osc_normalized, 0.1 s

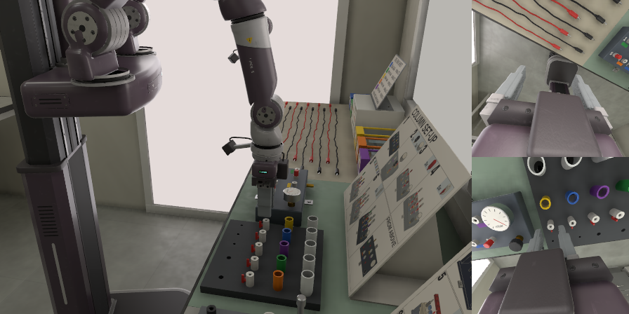R 405 -269 855, 1 0 -100, -28 -96 0, 32. L 444 219 984, 0 0 -100, 0 -100 0, 94. Base. Camera 294 -1039 1297, 5 92 -38, 100 -6 -1

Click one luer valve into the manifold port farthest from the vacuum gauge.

[-0.001, -0.001, -0.044, 0.000, 0.000, 0.000, 0.31, 0.000, 0.000, 0.000, 0.000, 0.000, 0.000, -1.00, 0.000, 0.000, 0.000]
